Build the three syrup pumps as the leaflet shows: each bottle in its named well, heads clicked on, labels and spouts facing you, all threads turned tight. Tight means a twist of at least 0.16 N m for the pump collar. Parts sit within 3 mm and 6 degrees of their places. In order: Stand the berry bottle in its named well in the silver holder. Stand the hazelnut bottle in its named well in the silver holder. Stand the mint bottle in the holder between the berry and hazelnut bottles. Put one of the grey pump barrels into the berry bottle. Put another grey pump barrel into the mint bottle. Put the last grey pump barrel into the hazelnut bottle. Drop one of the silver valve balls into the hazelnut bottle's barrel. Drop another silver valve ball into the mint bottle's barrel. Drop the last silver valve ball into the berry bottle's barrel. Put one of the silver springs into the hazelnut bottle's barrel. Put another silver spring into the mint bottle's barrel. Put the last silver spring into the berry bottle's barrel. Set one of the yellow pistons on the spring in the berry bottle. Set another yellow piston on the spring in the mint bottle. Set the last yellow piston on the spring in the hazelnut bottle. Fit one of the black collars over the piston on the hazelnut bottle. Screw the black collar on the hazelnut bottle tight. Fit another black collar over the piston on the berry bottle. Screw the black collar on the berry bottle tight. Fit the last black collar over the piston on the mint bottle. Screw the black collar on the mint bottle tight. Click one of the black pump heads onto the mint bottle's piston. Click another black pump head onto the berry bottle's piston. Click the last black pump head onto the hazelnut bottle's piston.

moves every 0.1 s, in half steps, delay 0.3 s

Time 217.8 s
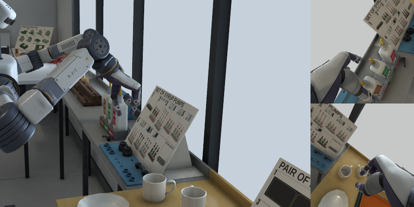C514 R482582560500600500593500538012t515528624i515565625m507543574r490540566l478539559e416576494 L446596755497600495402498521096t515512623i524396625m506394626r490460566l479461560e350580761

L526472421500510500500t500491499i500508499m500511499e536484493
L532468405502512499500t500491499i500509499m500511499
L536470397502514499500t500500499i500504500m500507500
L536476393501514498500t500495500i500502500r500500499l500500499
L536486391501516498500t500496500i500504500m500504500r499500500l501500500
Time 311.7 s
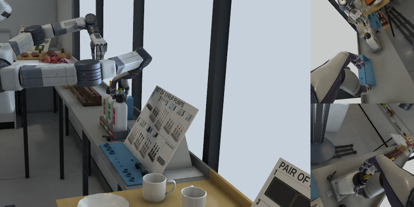C514 R463611723499600500416499555039t515519624i524573625m507574625r490540566l478539560e439570648 L419584835500600500441500581052t515487624i523419626m506419625r490460566l479461559e336555826

Rt503535488i498482495m499481493r500500497
Rt504540484i498481494m499480492r500500497l501500497
Rt504537486i498482495m500481493r500500497l501501497
Rt503528491i498486497m500484495r500500497
Rt502523493i498489497m500487496r500500497l500500498
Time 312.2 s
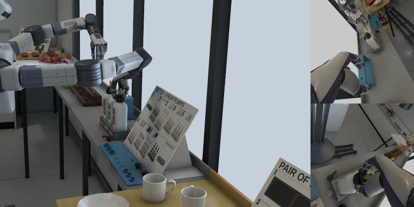C514 R463611723500600500417500555032t515523624i524569625m506571625r490540563l479539558e439570648 L419584835500600500441500581052t515487624i523419626m506419625r490460566l479461559e336555826

R500500500500510500500t501519495i499490498m499489497r500500497l500500498
R500502500500524500500t501516496i499492498m499491497l500500498
R500504500500546500500t501515497i499493499m500491498r500501498l500501498e501498449
R500504500500564500500t501512497i499494499m500492498r500501498l500501498
R502504499500578500500t501514497e491486417
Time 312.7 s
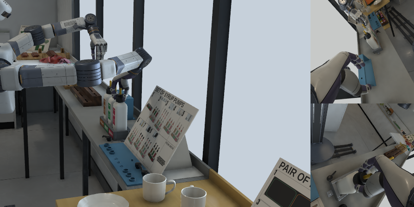C514 R463611723500600500418500557033t515523624i524569625m506571625r490540559l479540554e439570647 L419584835500600500441500581052t515487624i523419626m506419625r490460566l479461559e336555826

R502504499500580500500t501517496i499493498m500491497r499501499l500501499
R502502499500582500500t502521495i499491498m500489497
R500502500500582500500t502523494i499490497m500488496r500502499e483466436
R499502498502582499500t502524493i499490497
R499502498502580499500
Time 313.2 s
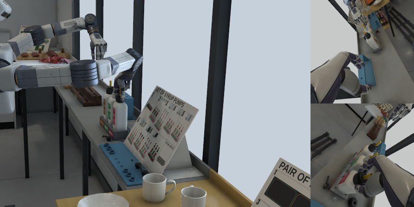C514 R463611723500600500464500593033t515522624i524569625m506571625r490541557l478541551e438567632 L418584835500600500441500581052t515487624i523419626m506419625r490460566l479461559e336555826

R499502498500580500500t502523494m499488496e482442481
R500502500500580500500
R500502500500582500500
R500502500501582502500
R500502500501582502500e493454538
